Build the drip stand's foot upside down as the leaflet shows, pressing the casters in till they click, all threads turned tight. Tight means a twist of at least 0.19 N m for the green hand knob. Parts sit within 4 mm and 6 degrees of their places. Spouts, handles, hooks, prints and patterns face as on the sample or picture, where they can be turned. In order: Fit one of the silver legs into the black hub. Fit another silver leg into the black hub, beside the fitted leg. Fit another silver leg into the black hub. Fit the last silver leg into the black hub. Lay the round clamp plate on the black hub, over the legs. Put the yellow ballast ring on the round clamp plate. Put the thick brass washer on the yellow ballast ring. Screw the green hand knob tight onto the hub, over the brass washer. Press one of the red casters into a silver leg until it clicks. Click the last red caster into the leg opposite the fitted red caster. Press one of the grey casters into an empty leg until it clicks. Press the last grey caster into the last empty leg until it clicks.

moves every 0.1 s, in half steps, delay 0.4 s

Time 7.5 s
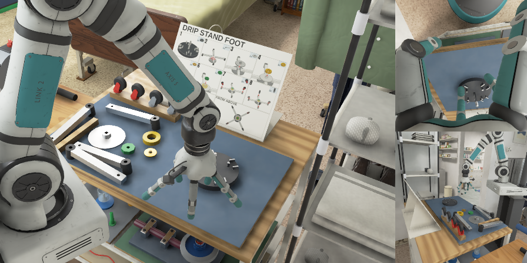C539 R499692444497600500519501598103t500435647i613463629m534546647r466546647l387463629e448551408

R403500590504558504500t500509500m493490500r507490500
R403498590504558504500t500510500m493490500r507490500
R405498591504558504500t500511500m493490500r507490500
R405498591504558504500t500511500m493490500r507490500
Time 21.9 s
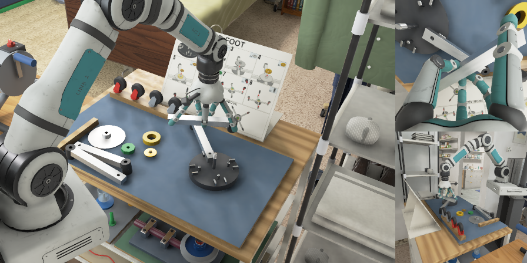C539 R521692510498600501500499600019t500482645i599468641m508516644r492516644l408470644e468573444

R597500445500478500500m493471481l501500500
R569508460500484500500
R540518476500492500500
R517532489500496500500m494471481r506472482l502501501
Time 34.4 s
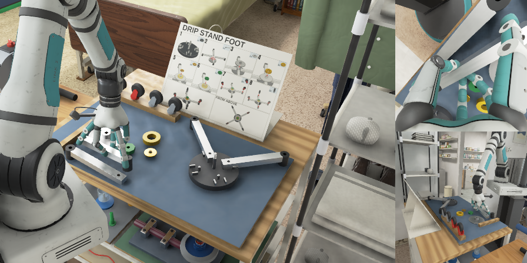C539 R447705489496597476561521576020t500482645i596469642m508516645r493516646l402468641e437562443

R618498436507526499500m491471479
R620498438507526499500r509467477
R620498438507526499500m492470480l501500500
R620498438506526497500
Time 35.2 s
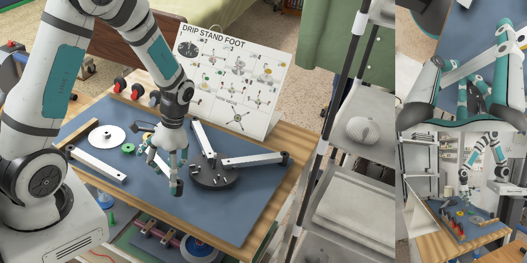C539 R497703463488599489585515550020t500482645i594470644m508516645r493516646l409470644e458559428

R607498444504524496500m494470480r507467477l501500500
R591498454503520497500
R561498468503512497500r506466477
R530498483501506499500m495470481
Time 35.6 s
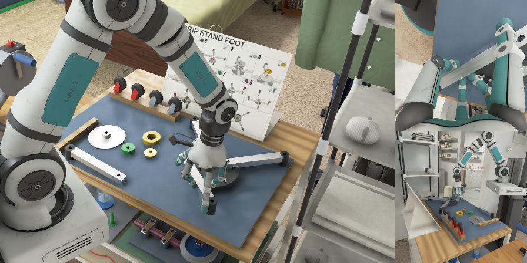C539 R522703450489599496593512534020t500482645i594470644m508516645r493516646l411471645e470562421

R510496493
R501496499500502497500m496470481r505466478
hold
hold
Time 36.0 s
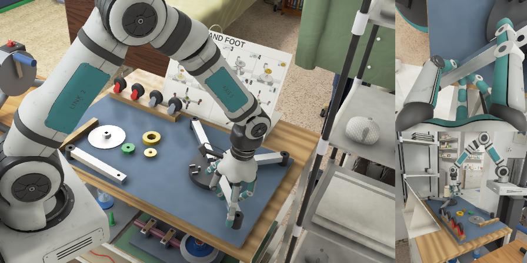C539 R533703445489599499596511526020t500482645i594470644m508516645r492516646l411471645e476565417

hold
Rm497470481r504466477
hold
R499498501
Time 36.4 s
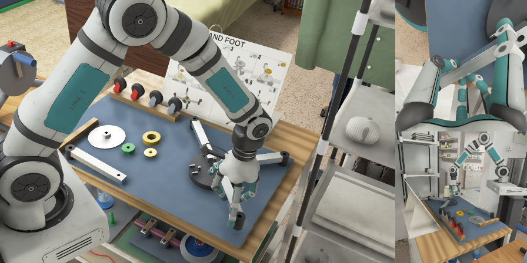C539 R533703445490599499596510525020t500482645i594470644m508516645r492516646l411471645e476565417

Rm498470482r503466478
R499498499
hold
Rm499470482r502466478
R500500497500498500500
R500504494501498499500
R500506494503498497500m500469482r501465478
R499508496503498497500
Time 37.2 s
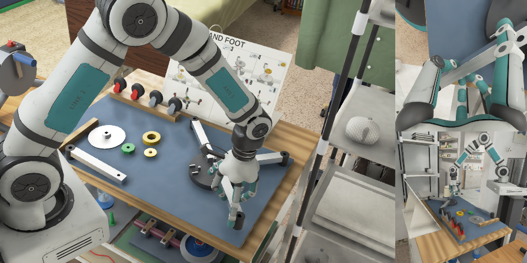C539 R533703445490599499596510525020t500482645i594470644m508516645r492516646l411471645e476565417

R499508499
R501508501m501469482r501465478
R503508503
R501506501
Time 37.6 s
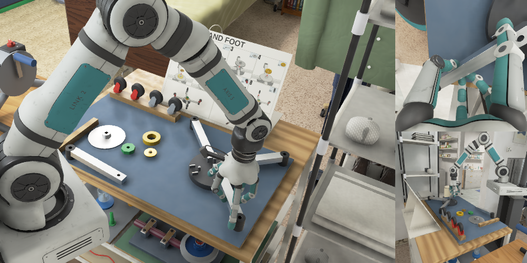C539 R533705445491600500596508527020t500481645i594470644m508515645r492515646l411471645e477566417

R499506499
R497506497
R497508497m502469483r500466479
R499508499
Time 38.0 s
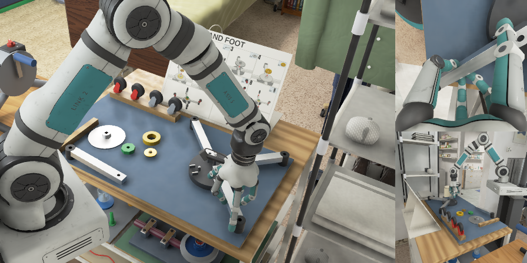C539 R533707445491600500596508527020t500481645i594470644m509515645r492515646l411471645e478567418

R499508499
hold
hold
R500502497t500525484m498479488r505477486
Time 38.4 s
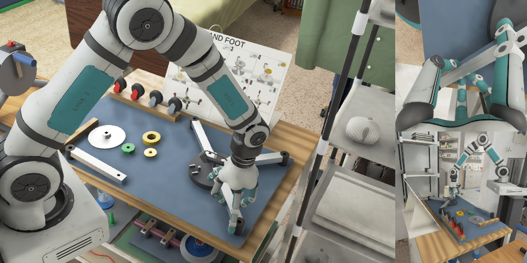C539 R533709445491600500596508527020t500481645i594470644m509515645r491515646l411471645e479568418

Rt500506497m500495498r500494498
R497500497500500500500t500499500m500501500r499500500
R497496497m501501500r499501500
R497490497r498500500
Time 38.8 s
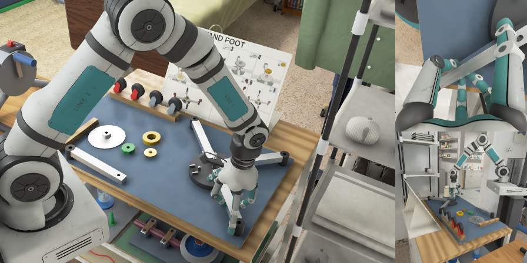C539 R533709445492600500596508527020t500481645i594470644m509515645r491515646l411471645e480568419

R497480497t500500499m502500500r498500500
R490460501500498500500t500497500m503502500r497502500
R477446508500494500500t500494500i508497495m505504500r494505500l490497495
R448450518501488499500i511496493m506504501r494505500l487496492
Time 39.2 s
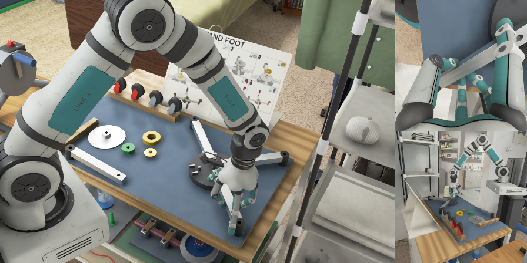C539 R533709445492600500596508527024t500478646i594470644m509517645r491517646l411471645e479568418

R420466528501482499500t500498500m504503501r496503500l487496492
R397484536501478499500t500500501i507498495l487496491
R385494541501476499500i504499496
R378498542504474499500i504499497l493497494
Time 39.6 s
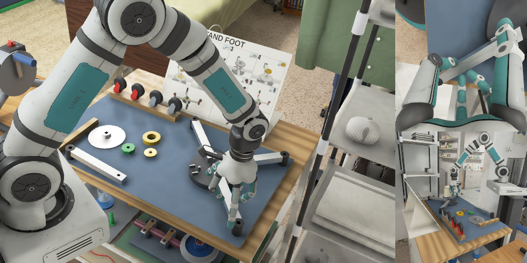C539 R528700447492600500595507531034t500473646i599468640m513520646r486521646l404469642e471562417

R378498542504472499500i504499497l494498495
R380498541503472500500i505498496
R380498541503474500500
R378498542503474500500i504499496
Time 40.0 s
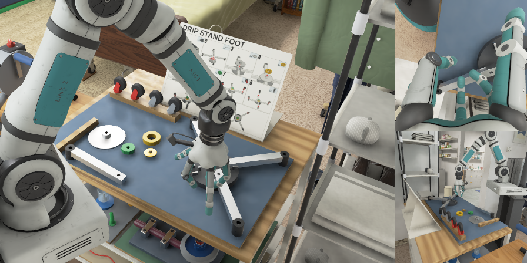C539 R505698456494600500588505548037t500473647i605466637m515521646r484522646l392465633e457555418

R378498542504474502500i504499496
R380500544504472502500
R381498542506472500500
R380498544504474502500
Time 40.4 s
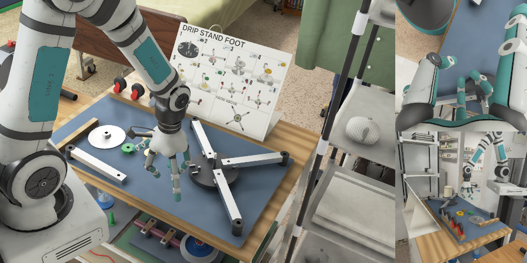C539 R482698464495600501578503562037t500473647i609465633m515521646r484522646l388463629e445552418

R381498542504474502500
R394504539504476502500
R411508531504480502500
R443512521503486503500
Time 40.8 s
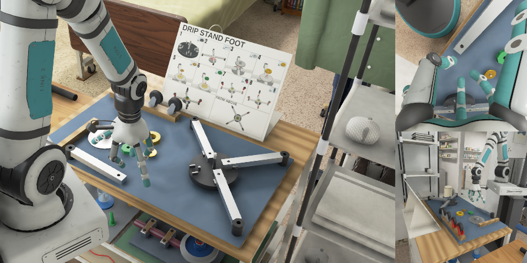C539 R456698474496600502564501577037t500473647i612464630m515521646r484522646l387463629e436551419

R470514512
hold
R499502501
hold
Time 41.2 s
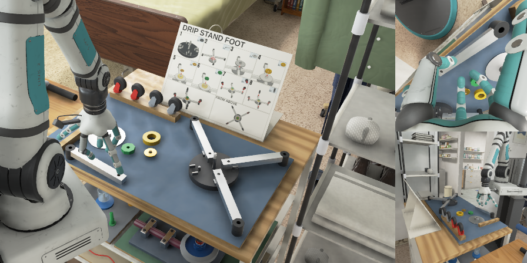C539 R435699481496600503551499586037t500473647i612464629m515521646r484522646l388463629e431552423

hold
R500502500500498500500
R500510500
R499522501
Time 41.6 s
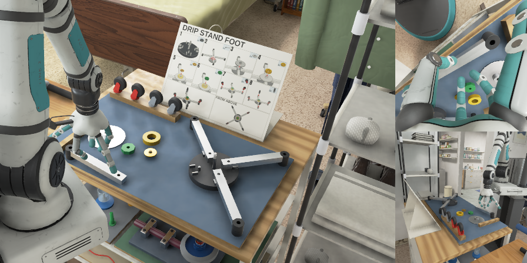C539 R433701482495600503550500587037t500473647i612464629m515521646r484522646l387463629e430552425

R497532500
R497536500501498499500
R499534499t500502500m500499501
R499526499t500506500m498496501r502497501
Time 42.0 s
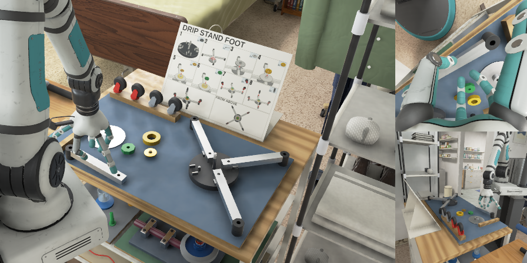C539 R433703483495600503549500587037t500473647i612464629m515521646r484522646l387463629e431554428

R501514499t500509499m495493500r504494500
R501504499t500511499m494491499r506491500
Rt500500499m496495500r507491500
Rt500508496m496494496r503496497l501500501
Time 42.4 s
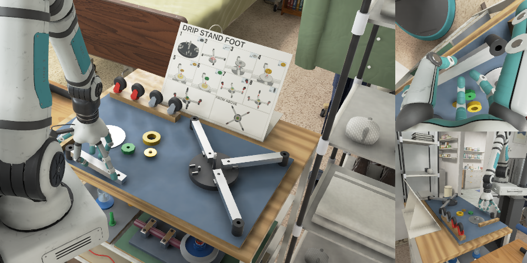C539 R432710483495600503548499588036t500474647i612464629m515521647r484522646l387463629e431557435

Rt500523485i496501504m489483487r510486488l505502504
R506494497500498500500t500536473i494502505m483475478r515478479l506502505
R514482495500494500500t500537469m483473476r516475477l506502505
R540466490499484499500t500537470i494502505m485472478r513475481l506502505
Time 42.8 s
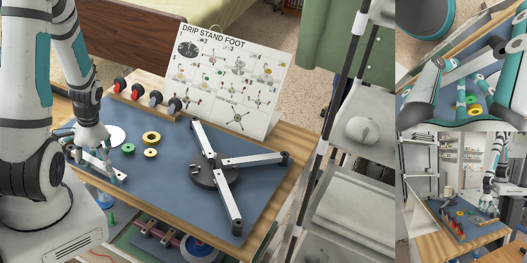C539 R432711483495600504548499588025t500478648i612464629m511516648r489516648l388463629e431557436

R564454484497474497500t500536471i494502505m487472479r511474481l506502505
R590460482497466494500i494502504l506502504
R605476478499458493500i494502504m488471478l506502504
R613490477499454493500i494502504r510473481l506502504
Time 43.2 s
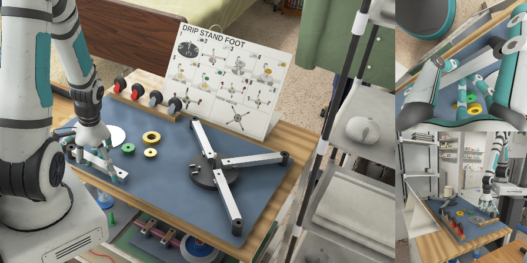C539 R435709483495600503545499589019t500481645i607465634m508516645r493516644l393465634e433556433

R615496477497454491500i493502504m489471478l507502504
R615498477499454490500i493502504r509473481l507502504
R613498477500454492500
R598498479500460492500i495502503m490470478r508472481l505502503
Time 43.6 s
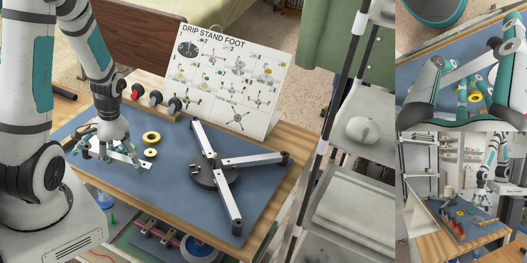C539 R457703478499600501515499599019t500481645i599468640m508515645r493516644l401468640e439554427

R578498482499468493500
R550496489500480494500
R524498494500490497500m491470479r507472482
R509498497
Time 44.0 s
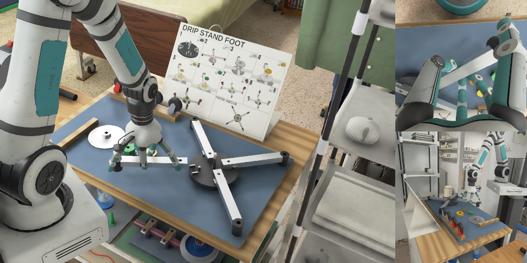C539 R478703474503600501486499599019t500481645i593470643m508515645r493515644l407470643e447555426

hold
Rm492470479r506472482
hold
Rm493469479
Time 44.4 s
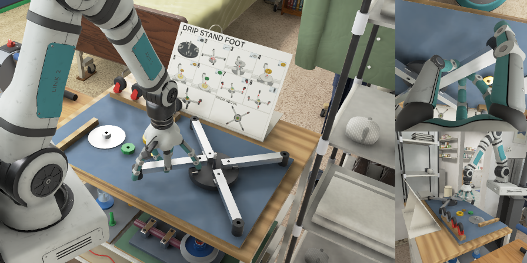C539 R487703473505600502473500596019t500481646i590471645m508515645r492515644l410471645e450556426

hold
R499498496499500499500m494469480r505472483
R496502496496498498500
R495506494493498498500
R496508496t500536470m494469480r503472483
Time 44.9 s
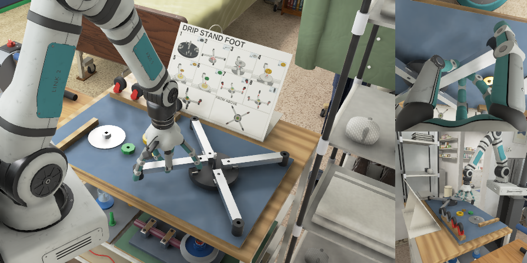C539 R488703473505600502474500596019t500481646i590471645m508515645r492515644l410471645e450556426

R499508496
R501508499
R504508502m496469480r502472483
R504506502
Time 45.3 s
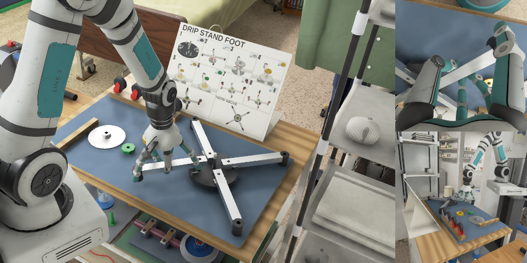C539 R487704472506600498473504596019t500481646i590471645m508515645r492515644l410471645e450557428

R501506499
R499506496
R499508496m497469481r501472484
R499508496
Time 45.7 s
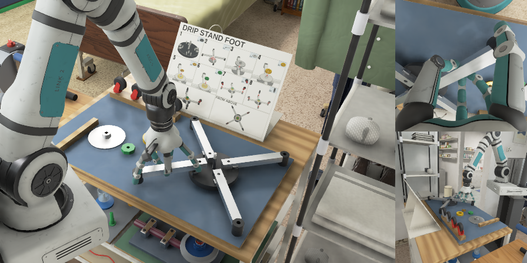C539 R487706473506600498473504596019t500481646i590471645m509515645r492515644l410471645e452558430

R499508499
R499504499m498469481r500472484
hold
R500498497m499468481r499472484
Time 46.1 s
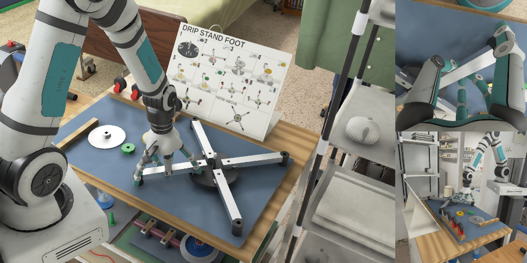C539 R487708472506600498473504596019t500481646i590471645m509515645r492515644l410471645e453559431

hold
Rt500537469r498472484
Rt500525484m498480490r500482492
Rt500505498m500496499r500497499
Rt500499500m500501500r500501500
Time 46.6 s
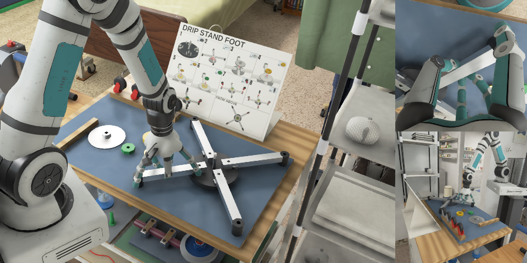C539 R487710473506600498473504596019t500481646i590471645m509515645r492515644l410471645e453559432

R500496497m501501500r499501500
R500492497t500500499
R500484497t500500499m501500500r499500500
R496472501m501500499r498501499
R487456507500498500500t500496500i504499498m505505500r495504500l496499498
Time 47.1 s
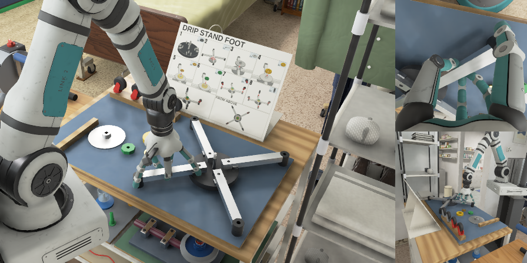C539 R487709473506600498473504596023t500478647i590471645m509516646r492517645l410471645e453559431

R472452520501494501500t500493500i513496492m506506501r494506501l487496492
R448464543500490503500t500494500i516495489m506506501r494505502
R427480565500486503500t500497500i516495489l487496492
R412492579501482504500i511496491r498502501l488496491
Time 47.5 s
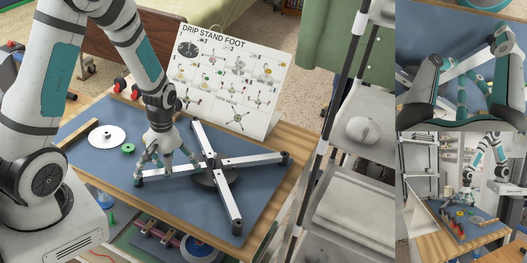C539 R486704473507600498472504596026t500477646i590471645m511517645r489518644l410471645e450557428

R405498583501480504500i508497494l490496492
R404498584501478504500
R402498586503478506500i503499497r499501500
R402498586503480506500l497499497
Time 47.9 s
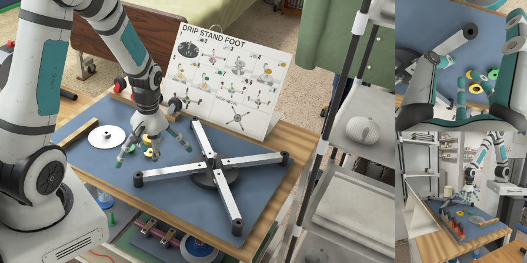C539 R472699486505600499463503593040t500471646i608465634m516523646r484522646l394466635e443556430

R407500582501480504500
R417504572501482504500
R434510556501486504500
R461514534501492504500
